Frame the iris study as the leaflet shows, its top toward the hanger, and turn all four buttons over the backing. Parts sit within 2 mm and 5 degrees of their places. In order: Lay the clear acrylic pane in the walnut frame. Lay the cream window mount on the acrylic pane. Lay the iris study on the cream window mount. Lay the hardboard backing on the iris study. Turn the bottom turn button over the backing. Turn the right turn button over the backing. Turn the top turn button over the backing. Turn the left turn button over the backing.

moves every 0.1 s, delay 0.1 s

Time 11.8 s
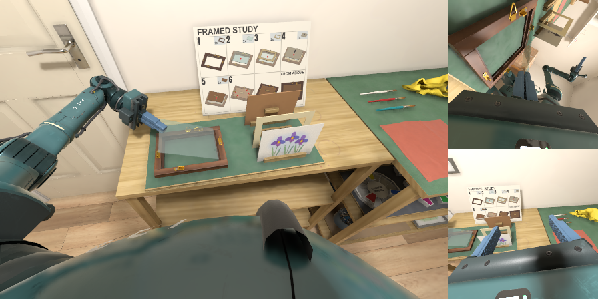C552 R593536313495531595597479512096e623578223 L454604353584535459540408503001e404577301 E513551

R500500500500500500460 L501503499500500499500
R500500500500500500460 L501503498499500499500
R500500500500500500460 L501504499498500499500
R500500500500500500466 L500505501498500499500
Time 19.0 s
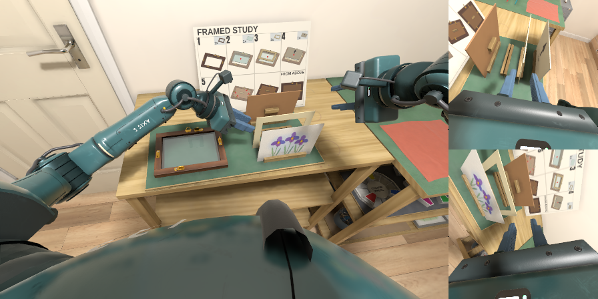C552 R566572347486567573489426566030e618570257 L518600354580558514518500402030e417587301 E513551

L514510502
L516511502
L514510502
L511508502
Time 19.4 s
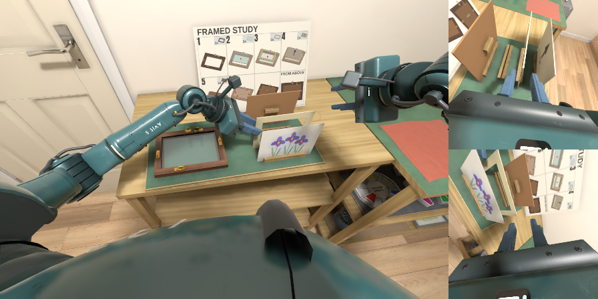C552 R566572347486567573489426566030e618570257 L524604355580558514517500402030e421589302 E513551

hold
hold
L500500500
hold
L500500500500500500470
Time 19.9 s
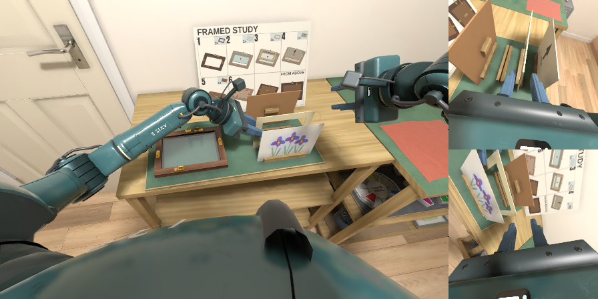C552 R566572347486567573489426566030e618570257 L526606355580558514518500402030e424589302 E513551

L500500500
hold
hold
hold
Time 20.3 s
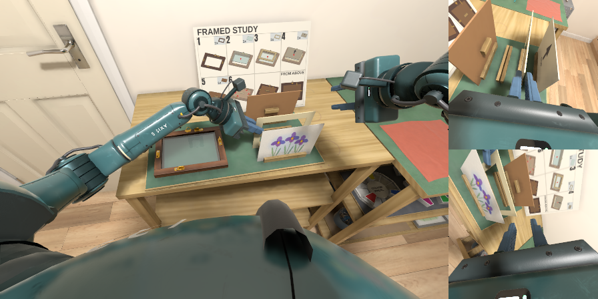C552 R566572347486567573489426566030e618570257 L526606355580558514518500402004e424590302 E513551

hold
L500499500
L500492500
L500482500
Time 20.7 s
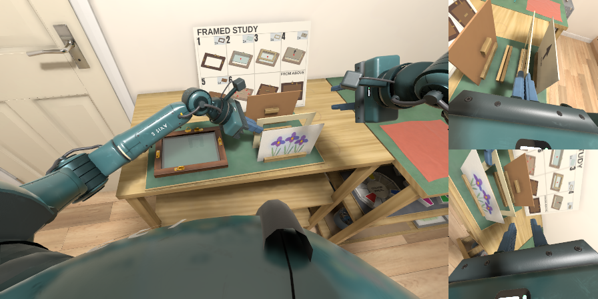C552 R566572347486567573489426566030e618570257 L526606355580558514518500402001e424589302 E513551

L498476500
L494474499499500500500
L482478497495500499500
L468482495491500498500
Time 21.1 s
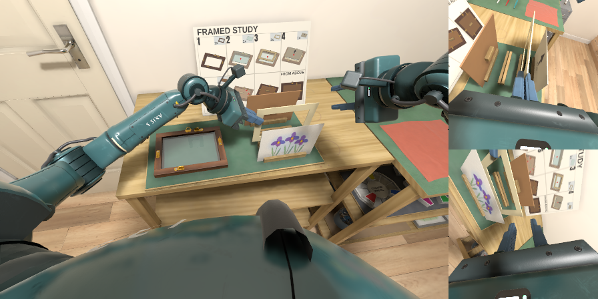C552 R566572347486567573489426566030e618570257 L524596355580558513518498402001e423586304 E513551

R499500500499500499500 L457488493487500498500
R497502500497500499500 L452490493486500498500
R494504500493500499500 L449490492486500498500
R491506500488500498500 L447490491485500497500
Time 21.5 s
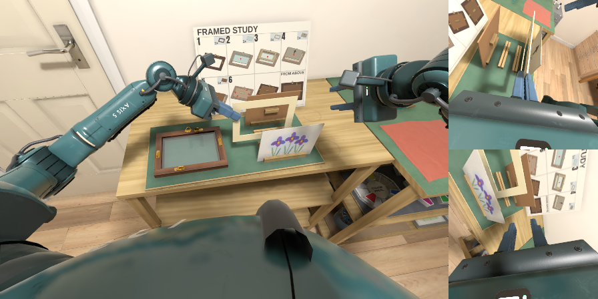C552 R565573347487569571488428568030e618569258 L505590352582557503518480404001e411583301 E513551

R488508499484500497500 L447491491485500497500e471492483
R486509498483500496500 L449492493485500498500
R486509498482500496500 L456496495484500499500
R486508498482500496500 L465500498483499501500
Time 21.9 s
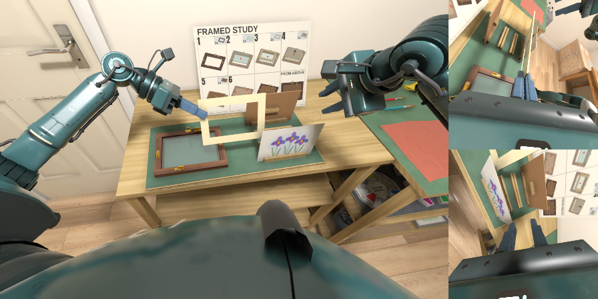C552 R560576346490584553485446583030e612566268 L484586348584554492517460410001e398579294 E513551

R486508498482500497500 L474505501482498502500
R486508498482500497500 L479507503482497503500
R486508498482500496500e482482522 L481509504482497504500
R486507497482499496500e483477521 L481509504482497505500
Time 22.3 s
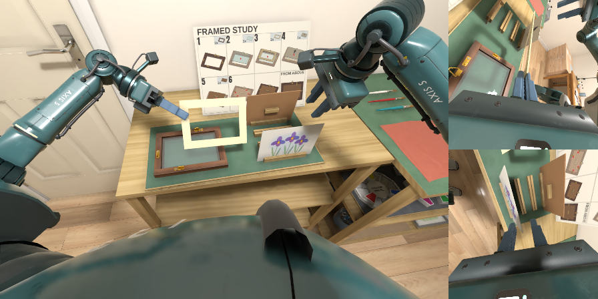C552 R554579345494596529483471594030e603562279 L473588348583553481522438424001e394576293 E513551

R487506497483500497500e483480518 L482509504482497505500
R488507497484500497500e483481516 L482508505482497505500
R491510498488500498500e488485511 L481508504482497505500
R494513499492500498500e493490506 L481508504482496504500
